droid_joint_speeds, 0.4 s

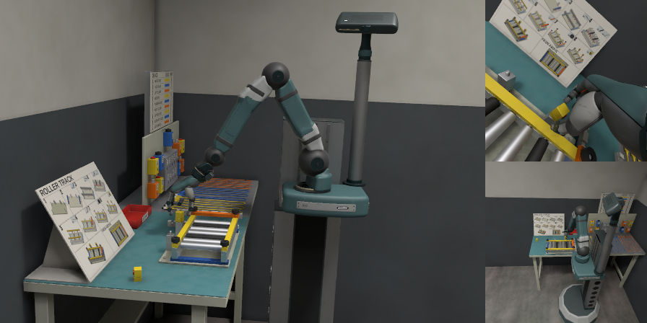R joints 79 21 130 -9 10, 172 -472 96, 11 -1 -99, 5 -100 2, 30, tips 15 16 124, 15 77 125, 7 44 74. Torso joints 645. Base. Camera 1887 -149 628, -98 -6 -19, -7 100 4

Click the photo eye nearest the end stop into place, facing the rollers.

[-0.05, 0.00, -0.04, 0.06, -0.66, 0.68, 0.000, 0.000, 0.000, 0.000, 0.000, 0.000, 0.000, 0.000, 0.000, 0.000, 0.000, 0.000, 0.000]
